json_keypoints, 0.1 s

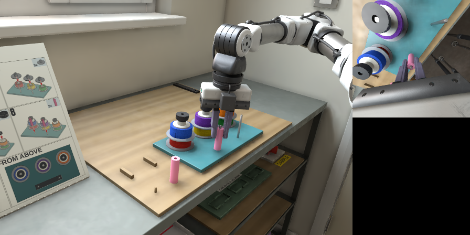R 530 99 72, 0 0 -100, -72 -70 0, 17. Base. Camera 185 676 404, 59 -70 -41, -74 -67 7
{"arm": {"points": [529.9, 98.9, 191.8, 542.8, 111.7, 71.7, 516.3, 85.9, 71.9]}, "base": [0.0, 0.0, 0.000]}

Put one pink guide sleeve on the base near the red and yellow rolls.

{"arm": {"points": [529.9, 99.0, 188.5, 548.9, 117.7, 68.4, 510.3, 80.0, 68.6]}, "base": [-0.1, -0.1, 0.000]}
